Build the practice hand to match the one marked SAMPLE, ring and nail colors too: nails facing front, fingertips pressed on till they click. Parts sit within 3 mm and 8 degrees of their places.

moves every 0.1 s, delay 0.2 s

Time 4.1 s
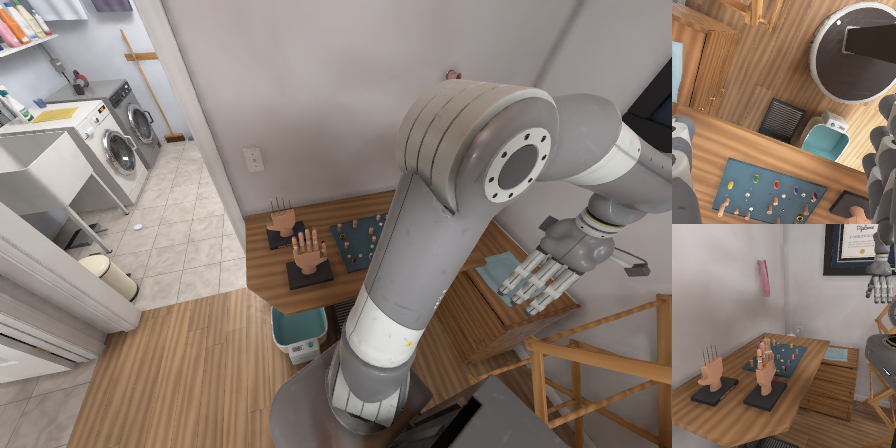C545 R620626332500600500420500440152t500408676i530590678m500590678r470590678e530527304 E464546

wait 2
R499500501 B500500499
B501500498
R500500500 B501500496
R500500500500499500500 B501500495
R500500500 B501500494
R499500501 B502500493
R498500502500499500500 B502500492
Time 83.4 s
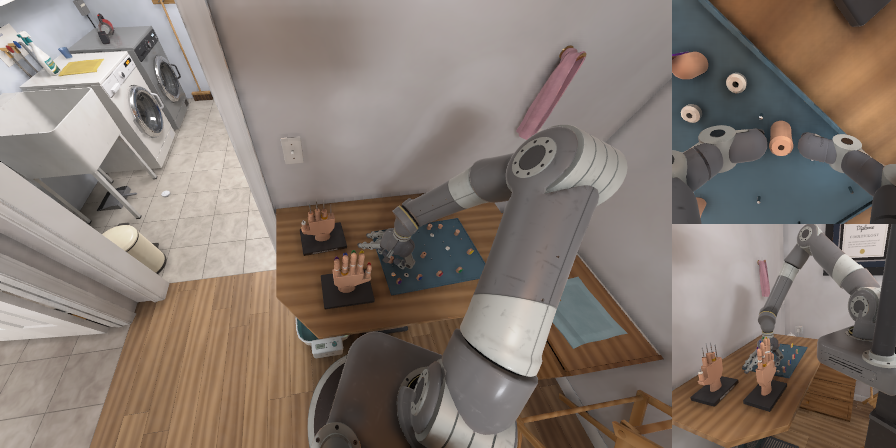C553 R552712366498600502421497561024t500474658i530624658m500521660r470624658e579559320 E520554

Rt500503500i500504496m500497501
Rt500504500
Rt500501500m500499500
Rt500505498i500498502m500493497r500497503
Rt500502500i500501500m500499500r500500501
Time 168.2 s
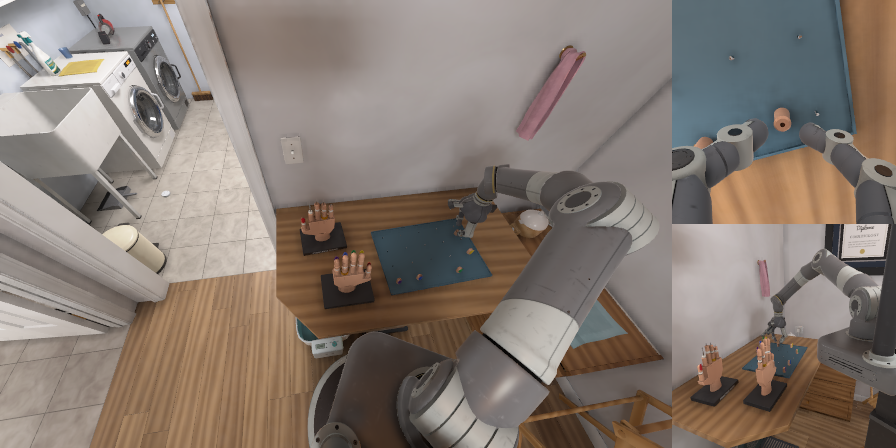C553 R626704399500600504513496599027t500474676i530625657m500524678r470623658e609580315 E520554

R500515499t500505499i500499501m500492498r500500499
R499511500t500502500i500499500m500498500r500501499
R499506500t500507498i500498501m500490497r500501499
Rt500499500i500502498m500503501r500503497
Rt500498501i500503497r500505496
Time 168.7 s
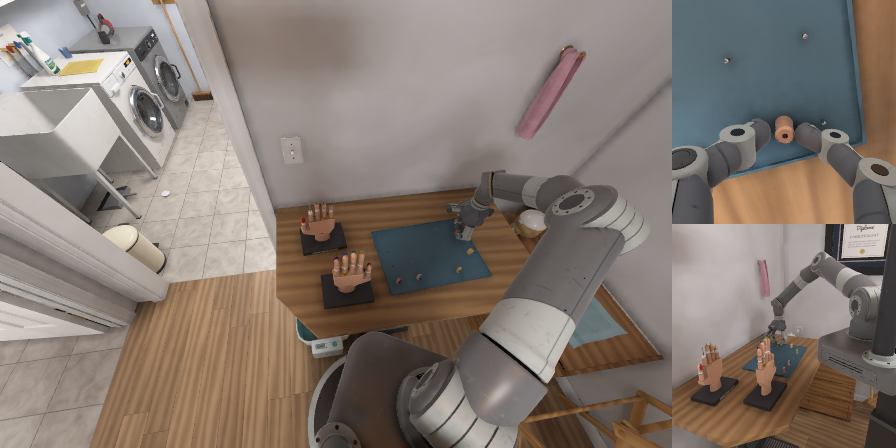C553 R626710398500600504513496599020t500476675i530624658m500520677r470621660e609584316 E520554

Rt500501501i500505495m500500502r500504496
Rt500503501
Rt500504500
Rt500505498i500504496m500492497r500500501
Rt500515494i500501499m500477490r500495505
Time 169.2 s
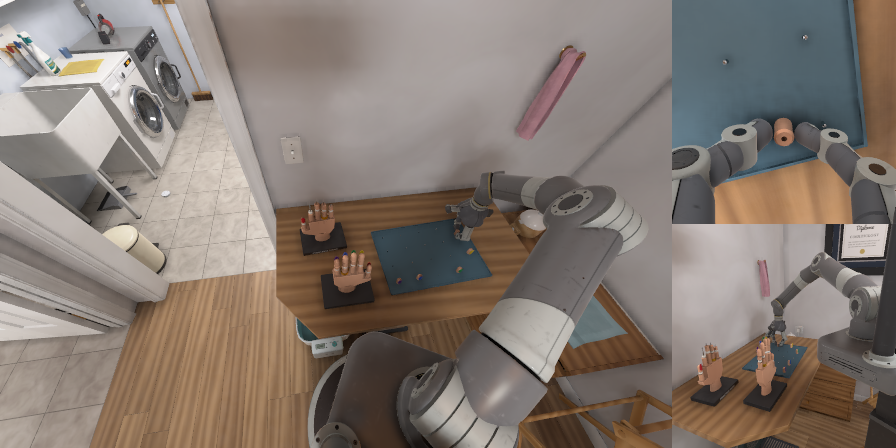C553 R626710399501600504513496599017t500478676i530620661m500519678r470624657e609584316 E520554

Rt500523490i500497502m500466482r500493506
R500499500t500520492i500495504m500472486r500491507
R500494500t500517493i500495504m500475488r500492506
R499488500t500514494i500497502m500478490r500492506
R496480500t500512495i500497502m500480491r500492505
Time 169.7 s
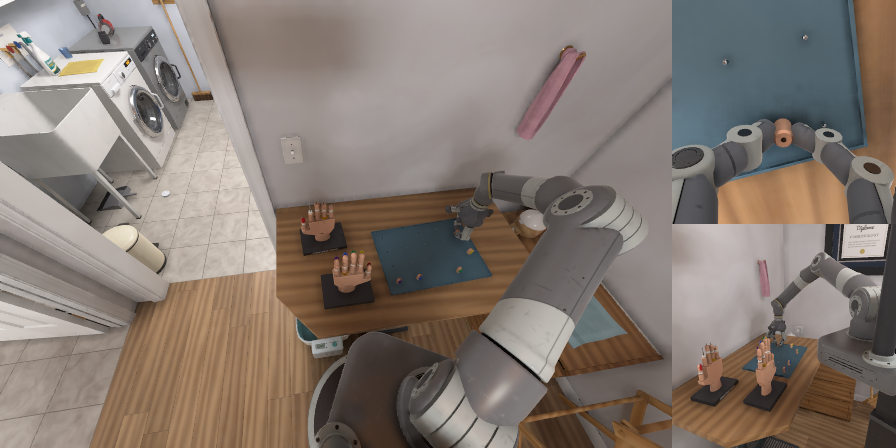C553 R626710399501600504513496599009t500482675i530613667m500514677r470617663e609584316 E520554

R491474499t500511496m500482493r500492505e497482493
R479470499500499500500t500510496i500497502m500483493r500492505e493476492
R467470498m500484493r500492505
R458472498499499500500t500509497m500486494r500493504
R454475498499498500500t500508497m500487495r500496502
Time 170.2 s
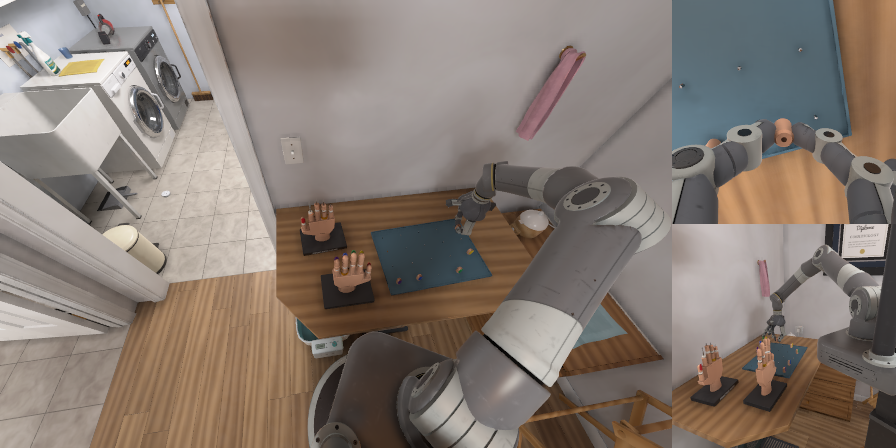C553 R621698398501600505512495599010t500482675i530608670m500515677r470606671e607575313 E520554

R453476497
R453477497500498500500t500507497m500488495r500498501
R453477498500498501500m500489496
R453477498499498501500t500507498e482484497
R453477498499497500500r500499500e482485497
